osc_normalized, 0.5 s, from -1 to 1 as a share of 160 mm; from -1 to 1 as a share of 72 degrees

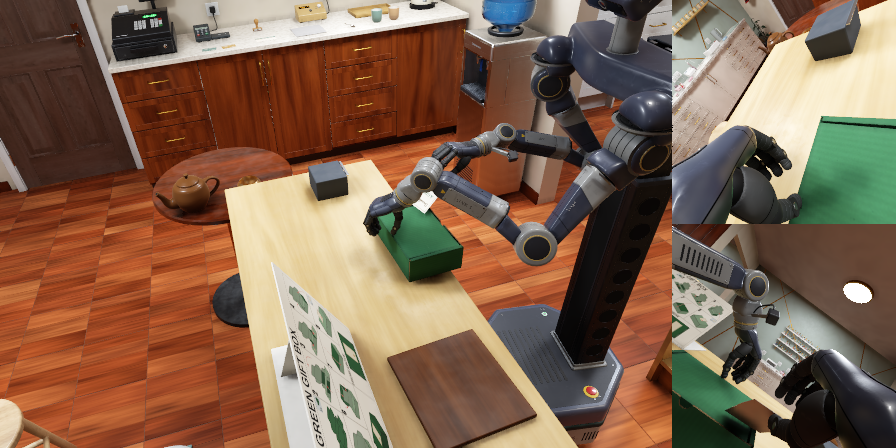R 420 -94 159, 70 26 -67, 62 23 74, 19, tips 15 29 124, 21 63 125, 4 63 125, -13 64 121, -27 66 109. L 608 39 90, 0 -1 -100, -86 51 0, 29, tips 16 -25 124, 21 -70 125, 4 -69 126, -12 -70 122, -27 -72 109. Base. Camera 789 1099 914, -3 -80 -60, -99 10 -7

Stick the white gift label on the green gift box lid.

[0.042, -0.589, 0.085, -0.100, 0.254, 0.000, 0.58, -0.001, -0.009, 0.001, 0.000, 0.000, 0.000, 0.000, 0.000, 0.000, 0.000, 0.000, 0.000, 0.000, 0.000, 0.000, 0.003, -0.002, -0.002, 0.000, 0.000, 0.000, 0.40, 0.000, 0.000, 0.000, 0.000, 0.000, 0.000, 0.000, 0.000, 0.000, 0.000, 0.000, 0.000, 0.000, 0.000, 0.000, 0.000, 0.000, 0.000]
